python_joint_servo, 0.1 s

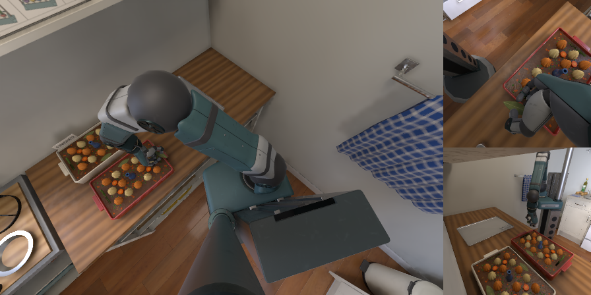R joints -62 39 99 52 -59, 278 374 124, 25 -64 -73, -47 58 -67, 11, tips 17 27 107, 18 63 108, 7 44 68. Torso joints 644. Base. Camera -6 159 790, 35 -9 -93, -25 -97 0
arm.servo_j([-1.091, 0.676, 1.736, 0.915, -1.022])
arm.gripper.move(0.011)
arm.move_thumb(0.017, 0.027, 0.107)
arm.move_index(0.018, 0.063, 0.108)
arm.move_middle(0.007, 0.044, 0.068)
torso.move(0.644)
base.move(0.000, 0.000, 0.000)

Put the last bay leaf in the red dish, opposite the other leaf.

arm.servo_j([-1.140, 0.722, 1.661, 1.001, -1.124])
arm.gripper.move(0.009)
arm.move_thumb(0.017, 0.028, 0.106)
arm.move_index(0.018, 0.061, 0.107)
arm.move_middle(0.007, 0.044, 0.069)
base.move(0.000, 0.000, 0.001)
